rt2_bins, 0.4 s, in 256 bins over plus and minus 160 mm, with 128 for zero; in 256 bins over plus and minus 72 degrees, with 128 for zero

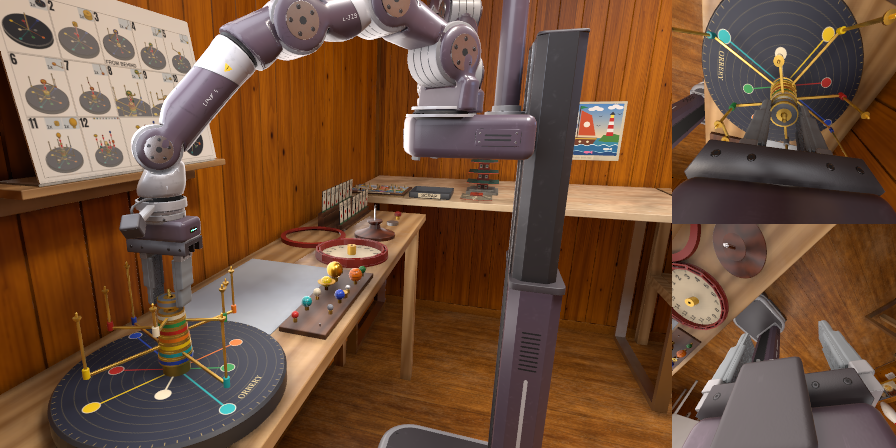R 177 -446 298, 0 0 -100, -47 -88 0, 94. L 409 562 161, 1 1 -100, 99 13 1, 36. Base. Camera -37 1040 426, 33 -91 -24, -94 -34 0

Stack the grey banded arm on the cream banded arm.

0 128 128 128 128 128 128 0 128 128 120 128 128 128 184 128 128 128
